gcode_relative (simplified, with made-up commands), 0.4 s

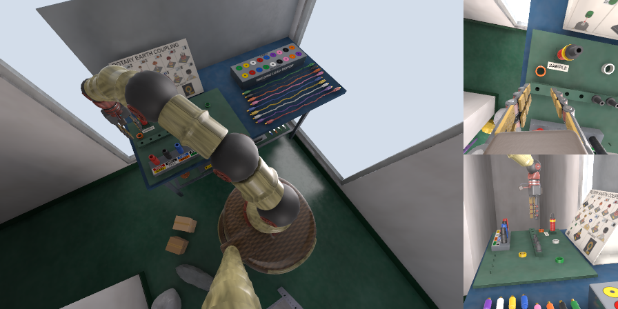R 685 367 977, -1 0 -100, 22 -98 0, 47. Camera 33 168 1736, 36 -21 -91, -48 -88 1

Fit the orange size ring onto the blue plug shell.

G91 G1 X31.6 Y4.9 Z-31.7 A-0.3 B0.1 C-1.1 S46.6
